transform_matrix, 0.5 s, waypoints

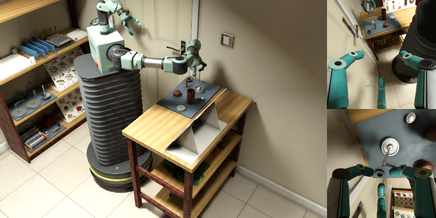R 575 -220 969, 19 11 -98, -96 21 -16, 38, tips 0 -27 133, 23 14 132, -24 13 132. L 302 276 1131, 26 -72 -64, -79 -54 29, 90, tips 0 53 147, 46 -26 147, -46 -26 147. Base. Camera -384 -1853 2183, 31 71 -63, 91 -41 -2
right matrix: -0.183 -0.965 0.188 0.575 -0.972 0.206 0.110 -0.220 -0.145 -0.163 -0.976 0.969; gripper: 0.038; thumb: 0.000 -0.027 0.133; index: 0.023 0.014 0.132; middle: -0.024 0.013 0.132
left matrix: 0.552 -0.791 0.262 0.302 -0.432 -0.541 -0.722 0.276 0.713 0.286 -0.640 1.131; gripper: 0.090; thumb: 0.000 0.053 0.147; index: 0.046 -0.026 0.147; middle: -0.046 -0.026 0.147
base: 0.000 0.000 0.000

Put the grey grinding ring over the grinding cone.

right matrix: -0.131 -0.979 0.155 0.574 -0.985 0.145 0.088 -0.218 -0.109 -0.142 -0.984 0.956; index: 0.024 0.013 0.133
left matrix: 0.552 -0.792 0.263 0.301 -0.432 -0.541 -0.722 0.276 0.713 0.285 -0.641 1.131; thumb: 0.000 0.053 0.146; index: 0.046 -0.027 0.147
